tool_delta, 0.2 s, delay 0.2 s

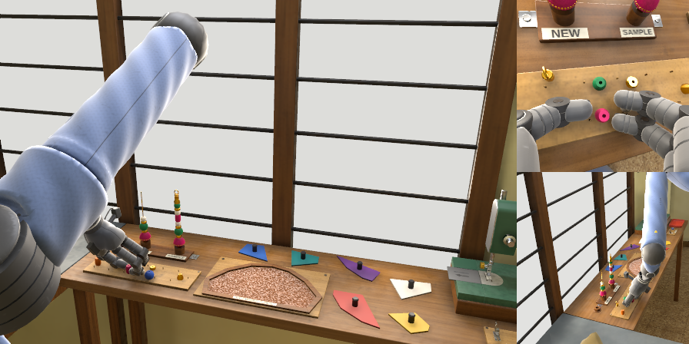R -337 674 1120, 38 87 32, 85 -20 -49, 23, tips 0 -24 158, 15 22 160, -15 22 160. Camera 1493, 0 33 94, 100 -1 0

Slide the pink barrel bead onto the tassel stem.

R499500501500500500494t500505500i500496500m500496500
